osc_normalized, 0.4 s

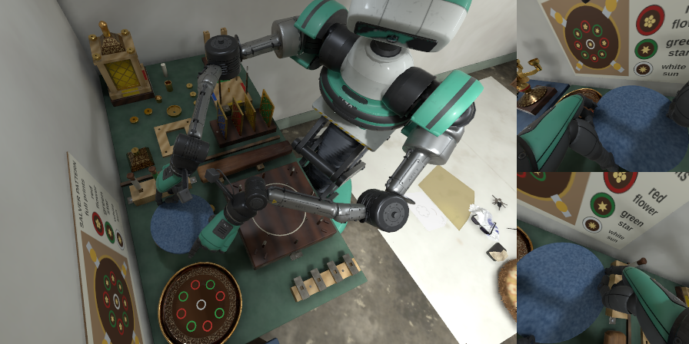R 651 -149 108, -18 16 -97, 74 -63 -25, 0, tips 33 78 95, 29 110 121, 5 40 64, -10 37 58, -22 37 54. L 677 -29 97, 11 -39 -91, -96 -28 0, 72, tips 8 11 122, 10 -106 123, 6 -44 65, -10 -41 59, -21 -41 53. Base. Camera 755 188 805, -40 -31 -86, -71 70 8

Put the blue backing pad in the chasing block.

[-0.335, 0.219, 0.107, -0.004, -0.003, -0.072, 0.99, 0.000, 0.000, 0.000, -0.008, -0.003, 0.001, 0.000, 0.000, 0.000, 0.000, 0.000, 0.000, 0.000, 0.000, 0.000, -0.309, 0.209, 0.108, -0.002, 0.001, -0.069, -0.18, 0.003, -0.003, 0.001, 0.000, 0.006, 0.003, 0.000, 0.000, 0.005, 0.002, -0.010, -0.001, -0.002, 0.001, 0.007, 0.000, 0.000, 0.000]
